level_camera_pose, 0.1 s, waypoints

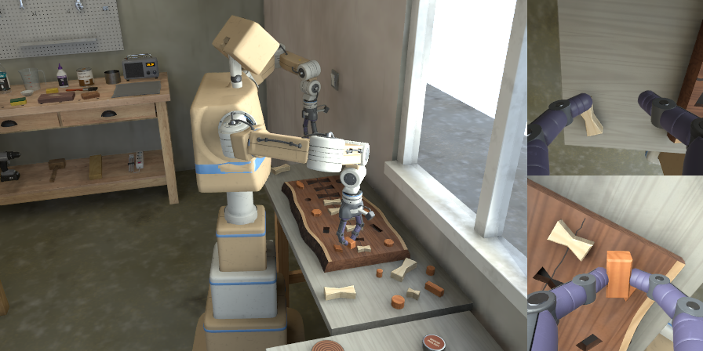R 246 902 1318, 0 100 0, -81 0 -59, 13, tips 0 -12 145, 0 18 146. L 175 830 2004, 0 100 0, 34 0 -94, 40, tips 0 29 146, 0 -28 147. Base. Camera 996, -2 45 89, 100 4 0
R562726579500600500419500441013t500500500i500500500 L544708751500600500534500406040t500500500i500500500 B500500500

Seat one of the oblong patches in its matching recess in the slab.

R557726594500600500405500468000t500534476i500448460 Li500501500 B500501500
